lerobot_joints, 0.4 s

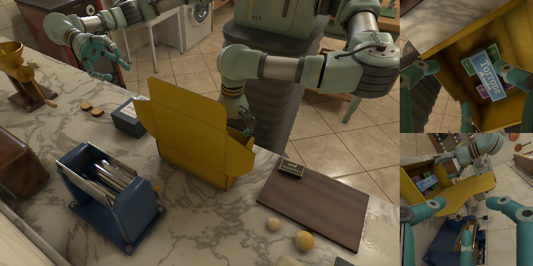R joints 63 48 -43 59 -81 114 119, 560 -268 289, -2 97 -24, 81 15 56, 65, tips 0 -41 147, 35 20 147, -35 20 147. L joints 87 23 -94 102 -126 103 50, 474 63 120, 0 0 -100, 100 4 0, 87, tips 0 52 146, 44 -26 146, -45 -26 146. Torso joints 456. Base. Camera 948 294 662, -57 -40 -72, -56 83 -3
{"right_j1.pos": 63.3, "right_j2.pos": 47.7, "right_j3.pos": -42.5, "right_j4.pos": 59.1, "right_j5.pos": -80.6, "right_j6.pos": 113.9, "right_j7.pos": 118.8, "right_grip.pos": 46, "right_thumb_x.pos": 0.0, "right_thumb_y.pos": -41.3, "right_thumb_z.pos": 146.6, "right_index_x.pos": 34.9, "right_index_y.pos": 20.4, "right_index_z.pos": 146.8, "right_middle_x.pos": -34.9, "right_middle_y.pos": 20.4, "right_middle_z.pos": 146.8, "left_j1.pos": 87.2, "left_j2.pos": 23.0, "left_j3.pos": -94.0, "left_j4.pos": 102.3, "left_j5.pos": -126.3, "left_j6.pos": 103.1, "left_j7.pos": 49.6, "left_grip.pos": 61, "left_thumb_x.pos": 0.0, "left_thumb_y.pos": 51.6, "left_thumb_z.pos": 146.3, "left_index_x.pos": 44.2, "left_index_y.pos": -25.9, "left_index_z.pos": 146.3, "left_middle_x.pos": -44.7, "left_middle_y.pos": -25.6, "left_middle_z.pos": 146.1, "t1.pos": 455.8, "forward.pos": 0.0, "left.pos": 0.0, "turn_left.pos": 0.0}

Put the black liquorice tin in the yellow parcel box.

{"right_j1.pos": 63.3, "right_j2.pos": 47.7, "right_j3.pos": -42.6, "right_j4.pos": 58.9, "right_j5.pos": -80.6, "right_j6.pos": 114.1, "right_j7.pos": 118.5, "right_grip.pos": 47, "right_thumb_x.pos": 0.0, "right_thumb_y.pos": -41.3, "right_thumb_z.pos": 146.6, "right_index_x.pos": 35.2, "right_index_y.pos": 20.6, "right_index_z.pos": 146.9, "right_middle_x.pos": -35.2, "right_middle_y.pos": 20.6, "right_middle_z.pos": 146.9, "left_j1.pos": 87.3, "left_j2.pos": 40.1, "left_j3.pos": -95.4, "left_j4.pos": 116.2, "left_j5.pos": -127.4, "left_j6.pos": 102.3, "left_j7.pos": 49.2, "left_grip.pos": 62, "left_thumb_x.pos": 0.0, "left_thumb_y.pos": 51.9, "left_thumb_z.pos": 146.3, "left_index_x.pos": 44.5, "left_index_y.pos": -26.2, "left_index_z.pos": 146.3, "left_middle_x.pos": -45.1, "left_middle_y.pos": -25.7, "left_middle_z.pos": 146.1, "t1.pos": 455.8, "forward.pos": 0.0, "left.pos": -0.1, "turn_left.pos": 0.0}
